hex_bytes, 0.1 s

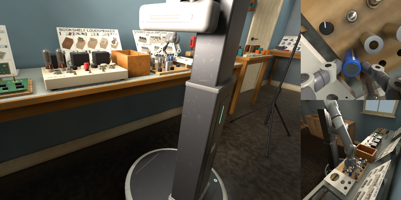R 172 182 1289, 0 100 0, -100 0 7, 30, tips 0 -27 176, 30 124 158, 0 27 178, -30 124 158. Base. Camera 1086, 1 41 91, 100 -4 0

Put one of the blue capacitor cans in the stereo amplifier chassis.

7FF7FD7F2800800800EAF80085A7D88007E081F80077A7B1800800800800800800
